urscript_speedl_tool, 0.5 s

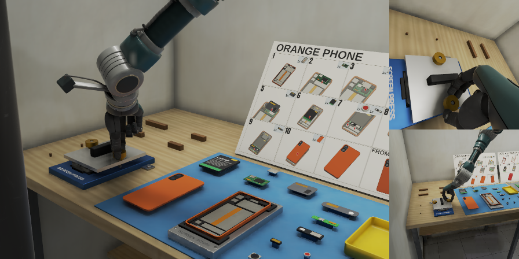R -163 353 917, 0 100 0, -13 0 99, 26, tips 15 27 124, 24 68 125, 7 69 126, -10 40 65, -21 39 60. Base. Camera 409, 0 31 95, 100 -1 0

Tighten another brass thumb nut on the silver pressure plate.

speedl(in_tool([0.001, 0.002, 0.000, 0.00, 0.02, 0.29]), a=5)
rq_move(239)
set_thumb([0.004, 0.035, -0.011])
set_index([-0.002, -0.022, -0.004])
set_middle([0.000, -0.023, -0.006])
set_ring([0.000, 0.000, -0.009])
set_little([0.002, 0.000, -0.009])
set_base([0.000, 0.000, 0.000])
